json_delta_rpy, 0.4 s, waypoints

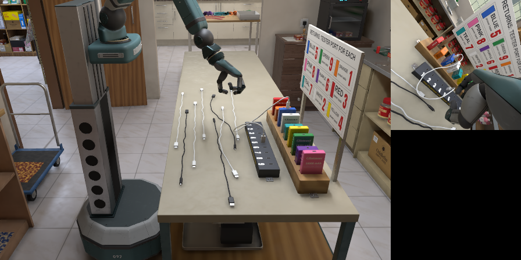R 561 -320 190, -6 -30 -95, 99 -17 -1, 9, tips 17 30 106, 18 64 107, 6 44 74. Base. Camera 452 -1497 639, -2 89 -45, 100 2 -1

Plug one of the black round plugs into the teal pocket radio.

{"arm": {"position": {"x": 20.7, "y": -55.8, "z": -131.9}, "rotation": {"roll": -0.9, "pitch": -0.4, "yaw": -2.2}, "thumb": {"thumb_x": 0.6, "thumb_y": 0.2, "thumb_z": -0.3}, "index": {"index_x": 0.1, "index_y": 0.1, "index_z": -0.2}, "middle": {"middle_x": -0.1, "middle_y": -0.1, "middle_z": 0.4}}}
